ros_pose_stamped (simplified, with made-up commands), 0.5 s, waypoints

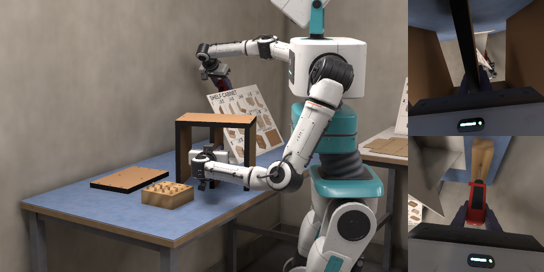R 371 -804 238, -35 -61 -71, 86 -52 2, 42. L 383 -145 125, -16 -99 3, 99 -16 0, 18. Base. Camera 299 1928 605, 6 -98 -21, -100 -6 0
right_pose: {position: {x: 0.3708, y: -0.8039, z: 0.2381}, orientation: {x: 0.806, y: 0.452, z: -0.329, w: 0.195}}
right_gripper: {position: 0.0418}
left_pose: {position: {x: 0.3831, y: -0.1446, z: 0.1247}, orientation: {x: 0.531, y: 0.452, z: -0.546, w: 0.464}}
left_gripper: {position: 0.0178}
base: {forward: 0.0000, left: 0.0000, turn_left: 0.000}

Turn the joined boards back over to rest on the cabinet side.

right_pose: {position: {x: 0.3697, y: -0.8050, z: 0.2525}, orientation: {x: 0.806, y: 0.454, z: -0.328, w: 0.191}}
right_gripper: {position: 0.0323}
left_pose: {position: {x: 0.3835, y: -0.1458, z: 0.1238}, orientation: {x: 0.538, y: 0.460, z: -0.540, w: 0.455}}
left_gripper: {position: 0.0000}
